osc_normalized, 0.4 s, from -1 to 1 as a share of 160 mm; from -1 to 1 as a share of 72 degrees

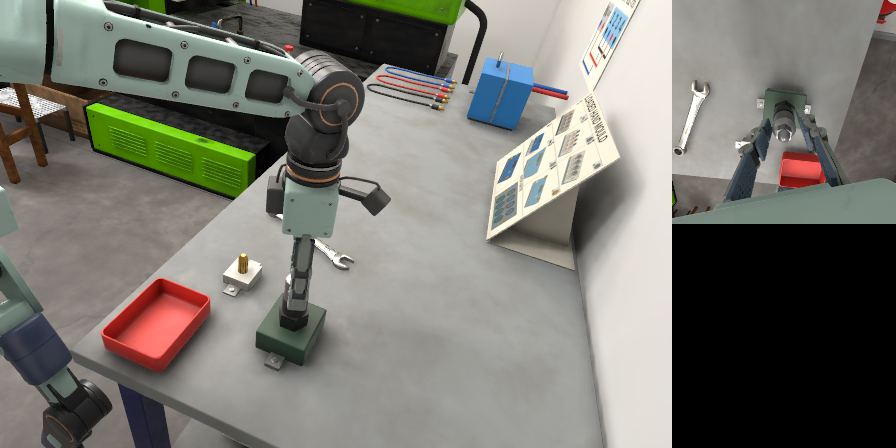R 543 301 971, 0 0 -100, 54 -84 0, 46. Camera 758 -82 1413, -33 73 -60, 85 51 14

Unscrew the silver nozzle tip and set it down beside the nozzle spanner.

[-0.004, -0.004, 0.002, 0.001, 0.001, -0.631, 0.34]
